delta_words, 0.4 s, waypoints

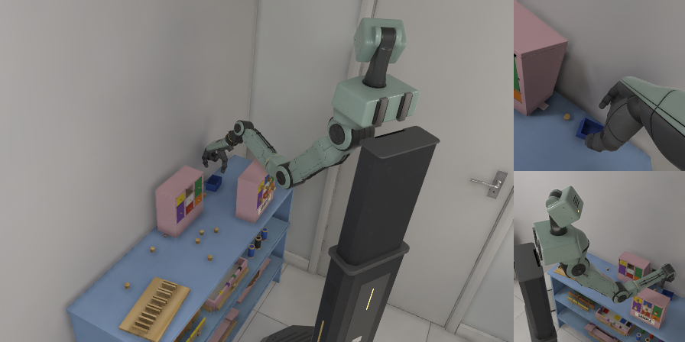R -102 1230 1778, -1 100 -4, -91 1 42, 43, tips 19 14 149, 19 99 150, 8 52 89, -13 48 80. Base. Camera 1375, 4 57 82, 100 -8 0

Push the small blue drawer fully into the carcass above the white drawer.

R left 11 down 81 away 18 tipaway 3 ccw 7 open 1t500500500m500500499r500500500
